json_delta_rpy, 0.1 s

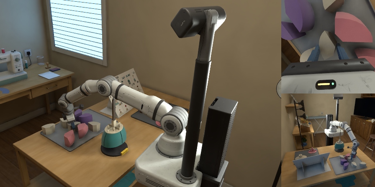R 800 -39 66, 9 -29 -95, -79 56 -24, 50. Base. Camera -305 964 977, 46 -78 -42, -86 -52 4

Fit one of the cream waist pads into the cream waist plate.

{"arm": {"position": {"x": -3.5, "y": -12.8, "z": 12.6}, "rotation": {"roll": 0.7, "pitch": 0.6, "yaw": 3.5}, "grip": 0.40}}
